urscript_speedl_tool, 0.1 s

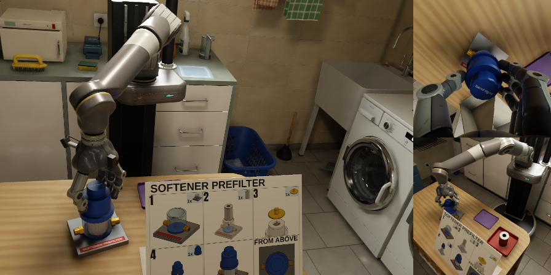R -217 668 789, 0 100 0, 47 0 88, 76, tips 0 -47 176, 30 41 178, 0 52 178, -30 41 178. Camera 814, 6 49 87, 99 -13 0

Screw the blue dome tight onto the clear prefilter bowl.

speedl(in_tool([0.000, 0.000, -0.046, 0.00, 0.00, 0.00]), a=5)
rq_move(97)
set_thumb([0.000, -0.106, 0.000])
set_index([0.000, 0.140, 0.000])
set_middle([0.000, 0.087, 0.001])
set_ring([0.000, 0.138, 0.000])
